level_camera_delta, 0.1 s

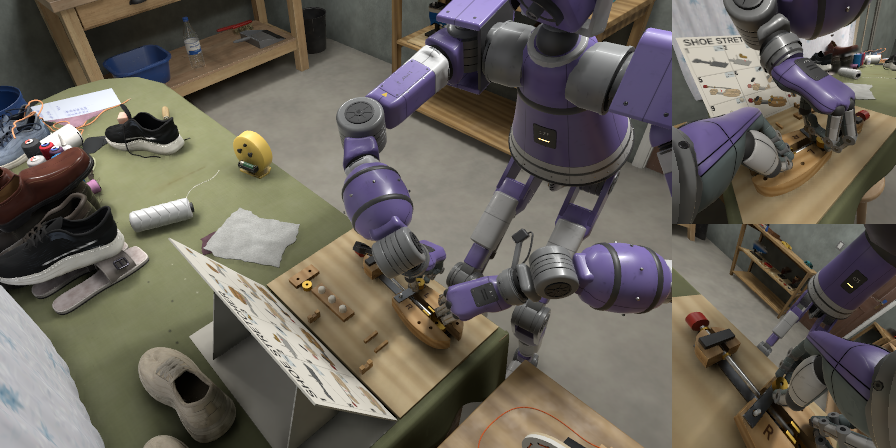R 113 794 667, 2 100 2, 60 -3 80, 16, tips 15 30 124, 23 61 125, 6 60 125, -10 41 66. L 157 793 602, -28 87 40, 93 14 34, 0, tips 15 -42 124, 22 -51 126, 4 -49 125, -11 -47 119. Base. Camera 1595, -5 68 73, 100 8 0

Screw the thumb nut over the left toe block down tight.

R499501500500558500484t502518495i499492497m499493496r499500497 L502508501501500499500t500497499i499504499m500500500r499495503 B500500500
